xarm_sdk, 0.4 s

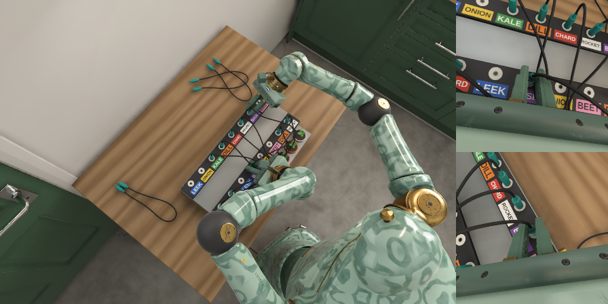R 654 -135 103, 7 69 -72, 100 -9 1, 13. L 495 -4 104, 68 15 -71, 24 -97 2, 13. Base. Camera 364 261 1030, 22 -24 -95, -63 -78 5
right.set_servo_cartesian([653.8, -135.3, 103.5, 179.5, -44.2, 85.2])
right.set_gripper_position(97)
left.set_servo_cartesian([494.8, -4.0, 103.9, 178.2, -44.5, 15.2])
left.set_gripper_position(97)
base.move(0.0, 0.0, 0.0)

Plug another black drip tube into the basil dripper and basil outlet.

right.set_servo_cartesian([655.9, -134.1, 84.4, 180.5, -43.0, 84.5])
right.set_gripper_position(3)
left.set_servo_cartesian([498.0, -3.0, 84.8, 179.3, -42.8, 14.5])
left.set_gripper_position(2)
base.move(0.1, 0.0, 0.0)
